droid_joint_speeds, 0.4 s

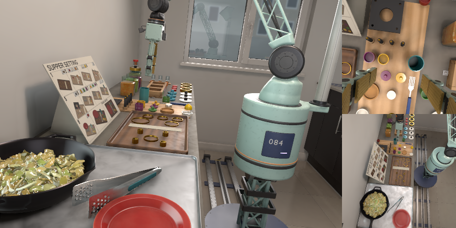R joints 110 26 118 2 33 -22, -191 -620 197, 0 -6 -100, -100 1 0, 109. Torso joints 145. Base. Camera 1219 -437 385, -96 -3 -28, -6 99 9

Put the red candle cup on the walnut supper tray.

[-0.01, 0.29, -0.33, 0.14, -0.12, -0.11, 0.65, 0.000, 0.000, 0.000, 0.000]
